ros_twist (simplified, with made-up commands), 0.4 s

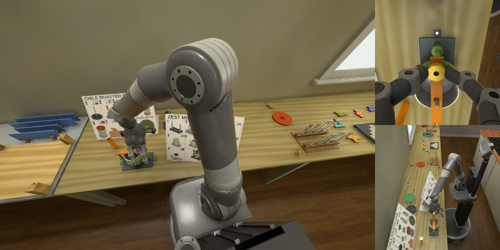R 416 284 190, 0 0 -100, -98 20 0, 22, tips 0 -26 175, 30 94 176, 0 20 177, -30 94 176. Base. Head -16 52. Camera 13 136 825, 60 -17 -78, -28 -96 0

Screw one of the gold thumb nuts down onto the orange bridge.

twist: {linear: {x: 0.000, y: 0.000, z: -0.029}, angular: {x: 0.00, y: 0.00, z: 0.00}}
gripper: {position: 0.008}
thumb: {thumb_x: 0.000, thumb_y: 0.000, thumb_z: 0.000}
index: {index_x: 0.000, index_y: 0.000, index_z: 0.000}
middle: {middle_x: 0.000, middle_y: 0.000, middle_z: 0.000}
ring: {ring_x: 0.000, ring_y: 0.000, ring_z: 0.000}
cmd_vel: {linear: {x: 0.000, y: 0.000}, angular: {z: 0.000}}
head: {pan: 0.00, tilt: 0.00}
